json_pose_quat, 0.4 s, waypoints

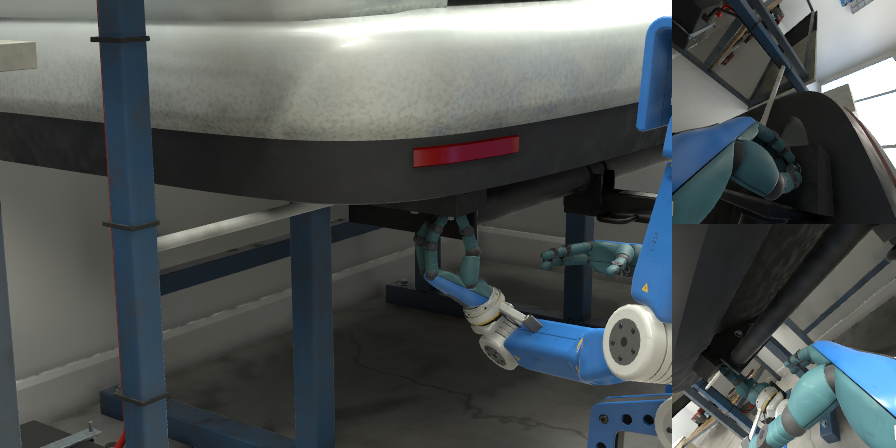R 346 46 98, 12 99 1, 99 -12 0, 96, tips 15 -12 123, 21 106 124, 4 106 125. L 453 245 190, -1 0 100, -62 -79 -1, 13, tips 18 -32 124, 23 -60 124, 5 -59 123. Base. Camera -427 1580 547, 62 -75 -22, -78 -63 -2
{"right": {"position": [0.346, 0.046, 0.098], "rotation": [0.472, -0.528, -0.467, -0.529], "gripper": 0.096, "thumb": [0.015, -0.012, 0.123], "index": [0.021, 0.106, 0.124], "middle": [0.004, 0.106, 0.125]}, "left": {"position": [0.453, 0.245, 0.190], "rotation": [0.327, -0.007, -0.003, 0.945], "gripper": 0.013, "thumb": [0.018, -0.032, 0.124], "index": [0.023, -0.060, 0.124], "middle": [0.005, -0.059, 0.123]}, "base": [0.000, 0.000, 0.000]}

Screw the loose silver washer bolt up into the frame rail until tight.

{"right": {"index": [0.021, 0.106, 0.125]}, "left": {"position": [0.452, 0.246, 0.190], "rotation": [0.745, -0.002, -0.003, 0.667], "thumb": [0.015, -0.031, 0.124], "index": [0.023, -0.059, 0.125], "middle": [0.006, -0.059, 0.125]}}
